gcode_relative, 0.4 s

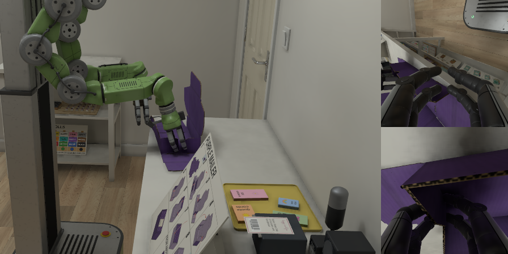R 471 -100 24, 33 2 -94, -5 100 0, 0, tips 17 -8 145, 18 4 145, -18 4 144, -18 -7 145. L 305 158 31, 18 -69 -70, -10 69 -71, 9, tips 18 12 147, 18 -13 147, -18 -12 147, -18 12 147. Base. Camera 473 -1681 689, 2 94 -34, 100 0 5

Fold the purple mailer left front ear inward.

T1 G91 G1 X-0.3 Y-0.4 Z0.1
T2 G91 G1 X50.3 Y-11.3 Z2.6 A0.0 B0.0 C0.0 S8.8
